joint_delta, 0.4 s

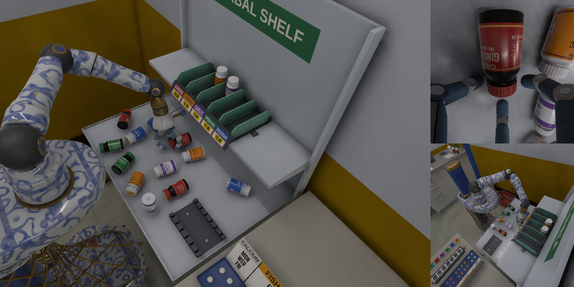R joints -62 83 -63 97 66 55 101, 506 83 769, -2 -31 -95, -54 -79 27, 48, tips 0 -37 146, 32 19 146, -18 11 147. Torso joints 569. Base. Camera 142 -658 1728, 42 50 -76, 81 -59 5

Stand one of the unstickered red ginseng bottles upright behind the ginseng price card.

R499499500501501499499495t500505501i498498501m500500500 B500500500
